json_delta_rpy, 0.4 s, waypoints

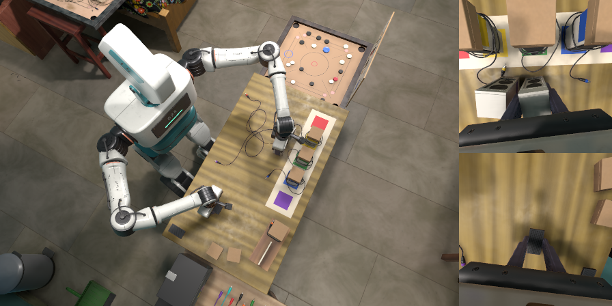R 452 -154 17, 0 -1 -100, 20 -98 1, 37. L 512 252 35, 0 0 -100, 31 -95 0, 49. Base. Camera 719 -214 1416, -26 20 -95, 77 64 -7

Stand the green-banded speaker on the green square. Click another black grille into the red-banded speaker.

{"right": {"position": {"x": 0.1, "y": 0.9, "z": 11.0}, "rotation": {"roll": 0.2, "pitch": -0.3, "yaw": 0.3}, "grip": 0.00}, "left": {"position": {"x": 0.0, "y": 0.0, "z": 11.5}, "grip": 0.30}}
